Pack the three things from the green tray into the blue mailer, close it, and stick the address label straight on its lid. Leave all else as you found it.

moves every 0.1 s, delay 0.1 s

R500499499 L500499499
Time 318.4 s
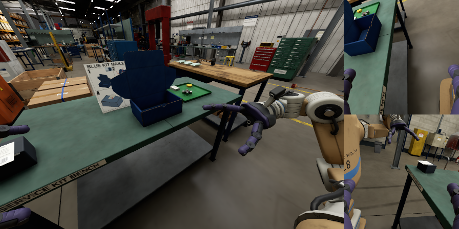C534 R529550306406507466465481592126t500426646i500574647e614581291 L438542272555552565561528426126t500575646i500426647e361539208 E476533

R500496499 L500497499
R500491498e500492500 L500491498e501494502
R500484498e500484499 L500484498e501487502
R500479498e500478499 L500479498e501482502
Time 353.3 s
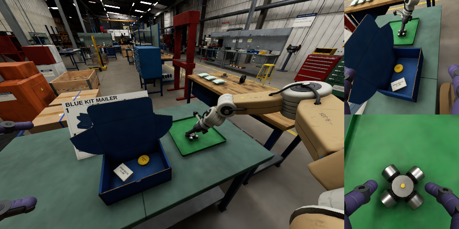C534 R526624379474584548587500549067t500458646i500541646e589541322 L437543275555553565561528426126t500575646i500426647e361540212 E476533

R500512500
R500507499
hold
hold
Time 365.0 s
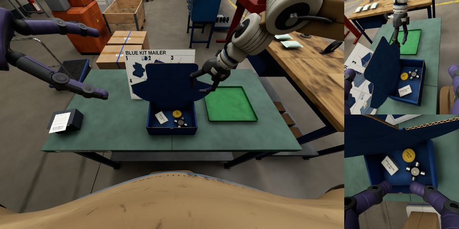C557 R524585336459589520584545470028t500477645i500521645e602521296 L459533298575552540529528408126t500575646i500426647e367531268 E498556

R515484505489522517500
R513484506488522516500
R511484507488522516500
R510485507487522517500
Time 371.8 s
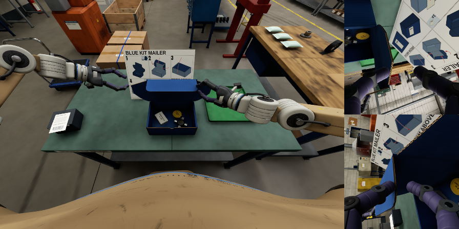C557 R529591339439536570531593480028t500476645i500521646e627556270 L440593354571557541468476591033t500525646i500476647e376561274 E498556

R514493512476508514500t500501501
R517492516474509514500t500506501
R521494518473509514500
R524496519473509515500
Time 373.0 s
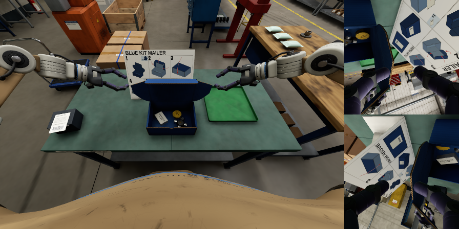C557 R550593355430561538472526408034t500474646i500525646e624545278 L440593354571558541468476591033t500525646i500476647e375561273 E498556

hold
R489507498t500505500i500495500 L509507498t500496500i500505500
R479516498 L519516499
R475519499t500505500i500495500 L522519499t500496500i500505500
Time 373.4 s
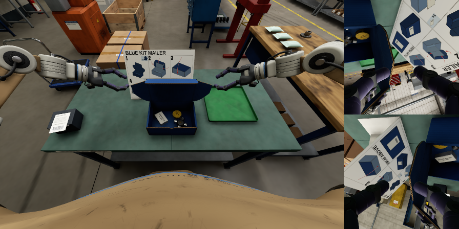C557 R547596355430561538472526407030t500477646i500523647e622547280 L442596354571558541468475591029t500523646i500477647e377564274 E498556

R479516499501500500500t500505500i500495500 L519516498t500496500i500505500
R487509498t500505500i500495500 L512509497t500496500i500505500
R496501497t500505500i500495500 L504501498t500496500i500505500
Rt500505500i500495500 Lt500496500i500505500
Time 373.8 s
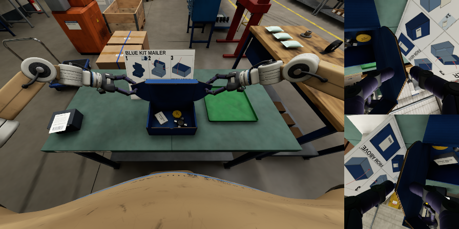C557 R540602355430561538472526408016t500484646i500516647e620550282 L449602354571558541468476591017t500518646i500484647e379567274 E498556

Rt500505500i500495500 L500499498t500496500i500505500
Rt500505500i500495500 Lt500496500i500505500
R499499499500501500500t500505500i500495500 L500499498500499499500t500496500i500505500
R499499495498505502500t500505500i500495500 L500498495498496497500t500496500i500505500
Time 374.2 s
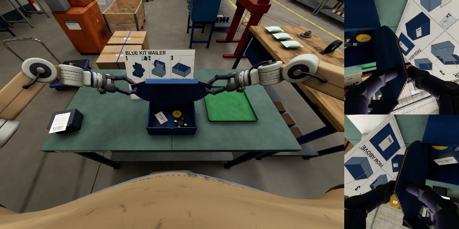C557 R540602355430561538472526408006t500489646i500512647e620550282 L449602354571557541467476591008t500513646i500489647e379567274 E498556

R499499491497509505500t500505500i500495500 L500498491497492495500t500496500i500505500
R499499488496511507500t500505498i500493497 L501498488496490494500t500496500i500505499
R498499487496511508500t500515492i500478488 L503499487496489493500t500491496i500515493
R496499488496512508500t500524485i500466477 L504500488496489493500t500481489i500528482
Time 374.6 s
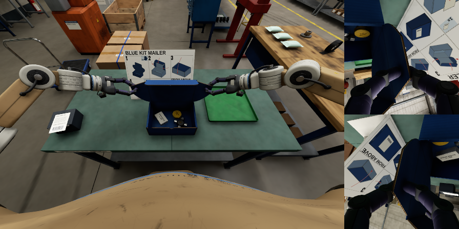C557 R540602351432558544458519411000t500492647i500509647e624553277 L449602350570555546455483588002t500511646i500492647e376572268 E498556

R495499488497512508500t500527482i500463473 L504499488497488492500t500473483i500537473
R494499487497512509500t500527483i500463474 L505499488497488492500t500474484i500535474
R492499486498513509500 L507499487497488492500i500536474
R490498486498514510500i500464475 L510499487498487491500
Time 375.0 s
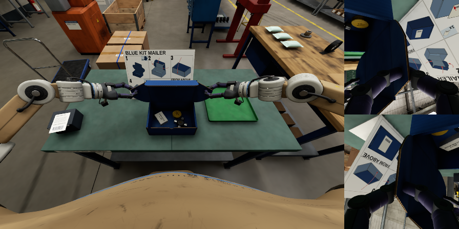C557 R538602347434552554441508420000t500494645i500507645e626556271 L451602346566550556439493579000t500509645i500495645e375577260 E498556

R488498487498514510500 L512499487499486490500i500535475
R485499487499514511500 L514499487499486490500
R483499488501514511500 L516499488499486490500
R482498489502514511500 L518499490500486490500
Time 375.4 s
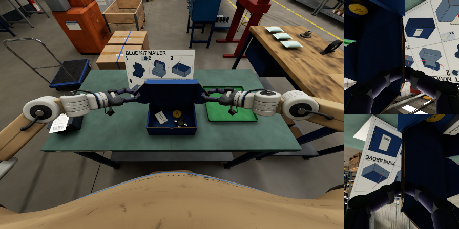C557 R533602342441543568423495437000t500495644i500508646e626563269 L456602341559542569422506562000t500507644i500495645e377585253 E498556

R480498490502514511500t500524485i500462473 L519499491502485490500
R479498493503514510500e477537502 L520499493503485491500
R479499495504514510500 L520500494502486491500t500478487i500537473
R481500494504512508500t500522487i500460471 L518501495502488492500
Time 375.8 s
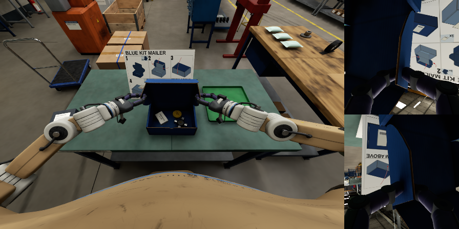C557 R526602340450535579414485452000t500496644i500509647e617578269 L463602339549534580413515547000t500506643i500494646e389598245 E498556

R484503492504510507500 L515504493503489493500
R491508486504506505500 L508509486504493496500
R497513479504503503500 L502513479503497498500t500480489i500539470
R499515478 L499516478503500499500
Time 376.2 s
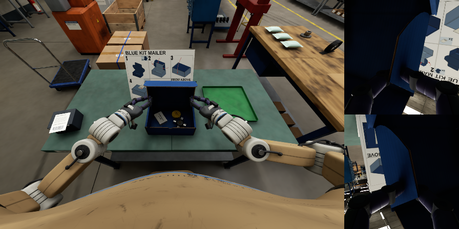C557 R522605335457528586410478462000t500497643i500509647e607592262 L467605335541528587409522535000t500505642i500493647e400606232 E498556

R499517480503500500500t500520488i500459469 L499517481503500499500
R499519482503499500500 L500519483503500499500
R499519485502499501500 L501519485
R499519488501500501500 L501518488501500500500
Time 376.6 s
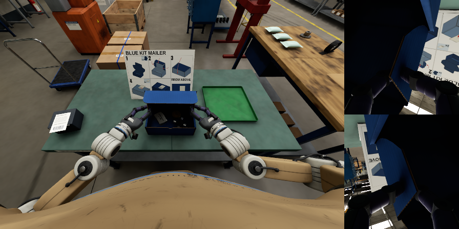C557 R523612328457524587410478462000t500497643i500509647e607595255 L467612327541524588409522536000t500505642i500493647e400606223 E498556

R498519489501500501500 L501518490501500499500
R498518492 L501517492t500481490i500540469
R499517493501499500500t500519490i500459468 L501515494501501499500
R499517494501500500500 L501515495
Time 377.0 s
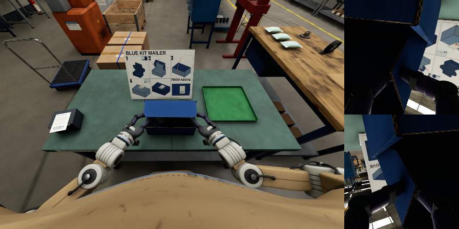C557 R523619325457521588411477462000t500497643i500509647e606597252 L467620324541522589410523536000t500505642i500493647e401606219 E498556

R498515496501500500500 L501513496501500499500
R498510497 L501508497
R499505499
Re501499505
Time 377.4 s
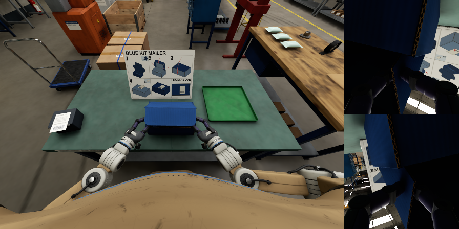C557 R523624323457519588411477461000t500497643i500509647e604599250 L467624322541520589410523537000t500505643i500493647e401606218 E498556

hold
hold
R499501499t500514493i500467478 L500499500t500482491i500540468
R499501498t500505498i500487494
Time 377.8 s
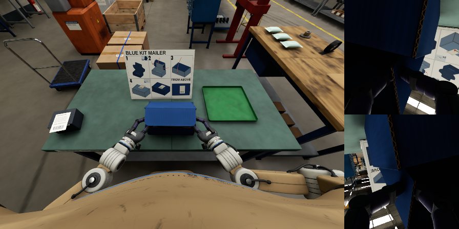C557 R523624323457519588411477461000t500497643i500509647e605598251 L467624322541520589410523537000t500505643i500493647e401606218 E498556

R499501496t500499500i500501500
R499500493t500497500i500503500
R501498483t500495500i500504500
R505496473t500481501i500516499
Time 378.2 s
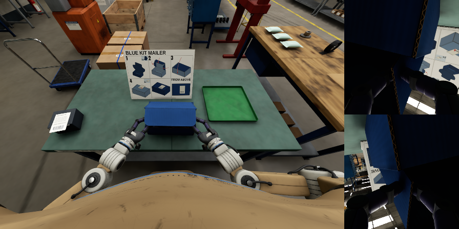C557 R523624319457520588411477461004t500492644i500512648e605598248 L467624322541520589410523537000t500505643i500493647e401605217 E498556

R517493469t500469501i500526499
R528490473501498501500t500458500i500533499
R526487482501489502500t500464500i500533499
R517483491501478502500t500480500 Li500541466
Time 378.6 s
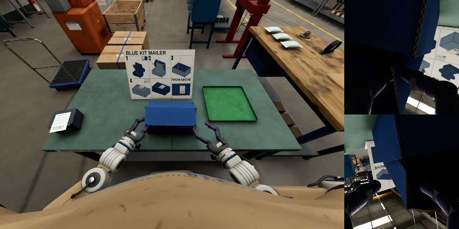C557 R532620309451519585414476456079t500449646i500545647e617590243 L467624322541520589410523537000t500505643i500493647e401606218 E498556

R505474498501471500500
R496465503501468499500
R486455508500468496500i500501500
R477448512500469492500
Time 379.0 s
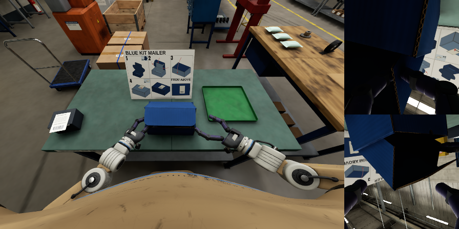C557 R530606309420520557440478423098t500443646i500557646e632565252 L467624322541520589410523537000t500505643i500493647e401605217 E498556

R467451517499473487500 Lt500483492i500540467
R460462522498478484500e482482556
R454480527495484478500e464484575
R455499528492490474500 Li500541466
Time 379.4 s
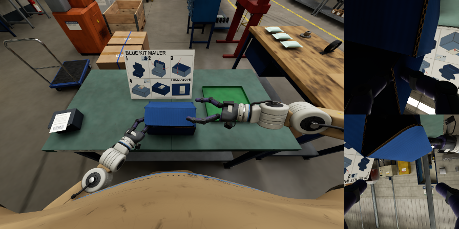C557 R513592317413540528464485408098t500443646i500557647e625557274 L467624322541520589410523537000t500506643i500493647e401606217 E498556

R468514520491497476500
R484520509492501482500
R495514502495502490500
R500504499
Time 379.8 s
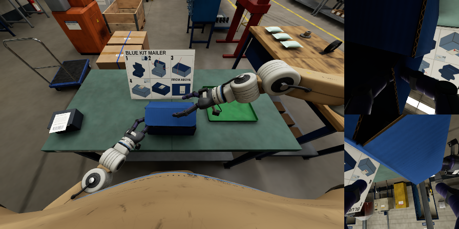C557 R505599322426564520462484409098t500443646i500557647e610552291 L467624322541520589410523537000t500506643i500493647e402605217 E498556

hold
hold
hold
R498511497501501499500 Lt500487494i500534476
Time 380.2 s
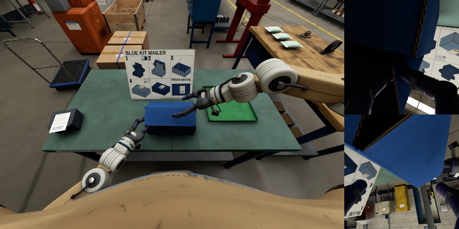C557 R505600322426564520461484409098t500443646i500557647e609552292 L467624322541520589410523537000t500506643i500493647e401605217 E498556

R496522496501502499500 L501500497t500496498i500513493
R497523496 L501499496t500501500i500499500
R500519497501500500500 L500499493t500503500i500497500
R501511497 L499498485t500505500i500495499
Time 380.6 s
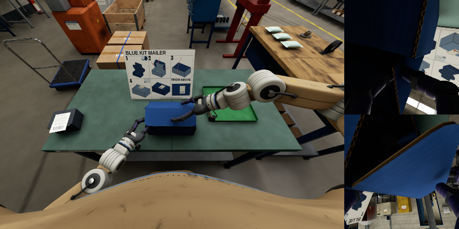C557 R504609321427565522460486410098t500443646i500557647e608558291 L467624320541520589410523537001t500509644i500491647e401605216 E498556

L497496478t500519501i500481499
R500500498 L489494474500500500500t500522501i500483499
L480492475t500521501i500487500
L475491478t500505501i500495500
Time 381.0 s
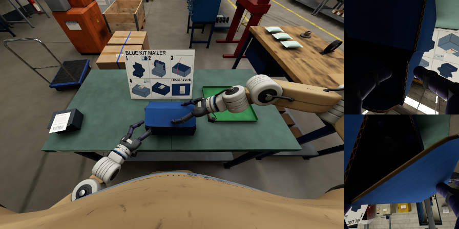C557 R504610321427565522460486409098t500442646i500557647e608559291 L462622311542521588410523537039t500531645i500475646e395601208 E498556

L477492484t500496501
L486495491
Lt500496500
Rt500501501
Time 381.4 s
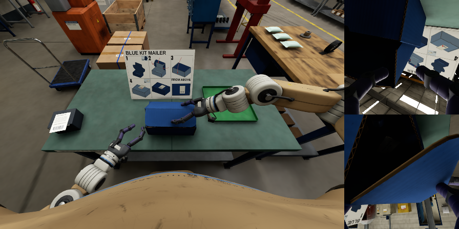C557 R504610321427565523460486409098t500442646i500557647e608559291 L456621306542521588410523537037t500527646i500474646e389596204 E498556

hold
R500500499501500499500t500507500i500494500 L500498499
R500504500507495496500t500512500i500488500
R499507501512490493500i500488500
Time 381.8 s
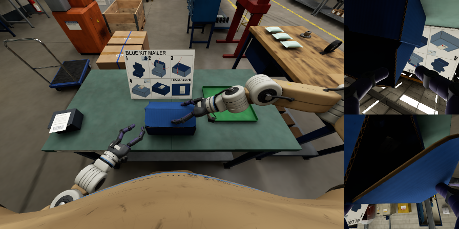C557 R504611322428566523462492408090t500447646i500554646e607559291 L456621306542521589410523537037t500527646i500474646e389596204 E498556

R499507502515488491500t500498500i500499500
R499507503516488490500t500500501i500493501
R500506504516487490500
R500506505516485490500t500505500i500490500
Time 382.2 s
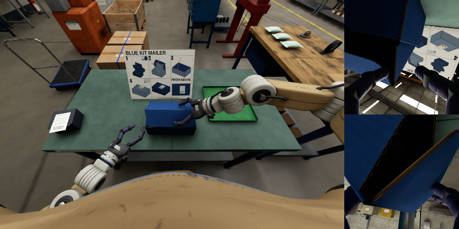C557 R504614323433569526481517403082t500449647i500548647e605558293 L456621306542520589410523537037t500527646i500474646e389596204 E498556

R501505506517484490500t500505499i500491499
R501502504511490493500t500505499i500491499
R501499502504497497500t500505500i500492500
Rt500504500i500492500
